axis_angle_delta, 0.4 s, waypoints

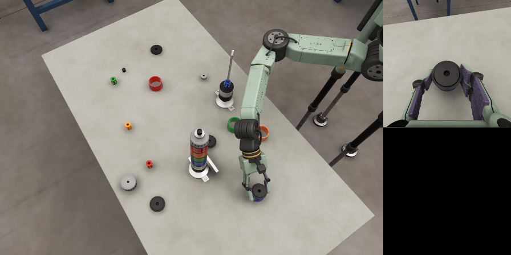R 787 98 41, 19 68 -71, 96 -26 0, 57. Base. Camera 1137 211 1117, -24 -38 -89, -84 55 -1

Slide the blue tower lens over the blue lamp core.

position: -3.9 -8.0 12.9; rotation: -0.27 0.02 -0.96 1.7; gripper: 5.2
base: 0.0 0.0 0.0
